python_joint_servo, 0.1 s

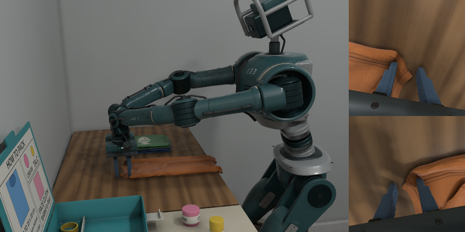R joints 86 4 -110 41 104 -74 -61, 602 -78 15, -1 0 -100, -99 -12 1, 34. L joints 81 1 -98 43 90 -78 -40, 586 30 17, 0 0 -100, 99 13 0, 34. Torso joints 360. Base. Camera 407 1426 579, -1 -97 -24, -100 2 -3
right.servo_j([1.498, 0.069, -1.929, 0.718, 1.807, -1.289, -1.069])
right.gripper.move(0.034)
left.servo_j([1.419, 0.021, -1.703, 0.757, 1.564, -1.364, -0.692])
left.gripper.move(0.034)
torso.move(0.360)
base.move(0.000, 0.000, 0.000)

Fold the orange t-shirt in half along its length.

right.servo_j([1.491, 0.066, -1.928, 0.709, 1.805, -1.287, -1.073])
left.servo_j([1.415, 0.018, -1.703, 0.750, 1.563, -1.362, -0.695])
